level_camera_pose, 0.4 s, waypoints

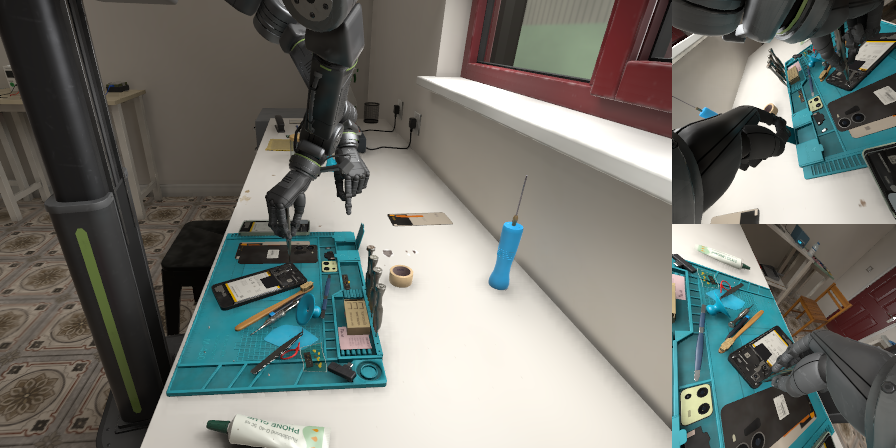R -84 350 649, 0 100 -4, -72 -2 -70, 2, tips 13 32 104, 21 47 105, 5 47 106, -8 35 52, -18 33 47. L 26 338 781, -6 100 -1, -38 -1 92, 0, tips 28 -65 79, 24 -89 104, 5 -33 54, -8 -32 49, -18 -31 46. Base. Camera 1180, 1 45 89, 100 -2 0
R479587412500600496428498430002t500500500i500500500m500500500r500500500l500500500 L507585445494600499462499592000t500500500i500500500m500500500r500500500l500500500 B500500500

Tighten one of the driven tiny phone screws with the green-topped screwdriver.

R479588412501600496428498430000t501505498i499498499m500499500 L506585445i500497498
